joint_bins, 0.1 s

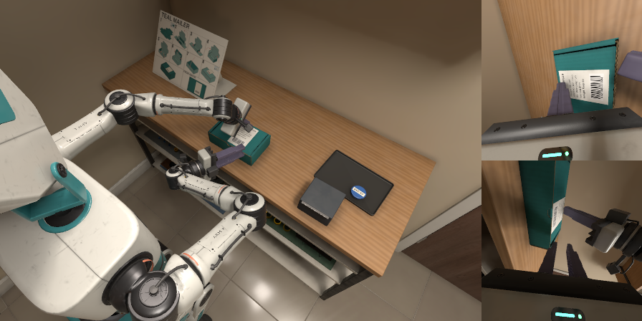R joints 72 7 -107 98 -3 -113 18, 567 -62 901, 92 -35 -16, 17 0 98, 25. L joints 91 0 -99 55 66 -65 -27, 695 -10 886, 56 0 -83, -83 0 -56, 0. Torso joints 307. Base. Camera 105 -419 1701, 44 34 -83, 59 -81 -2

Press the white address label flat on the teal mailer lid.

130 141 128 139 126 129 128 100 129 135 127 148 123 123 141 0 128 128 128 128
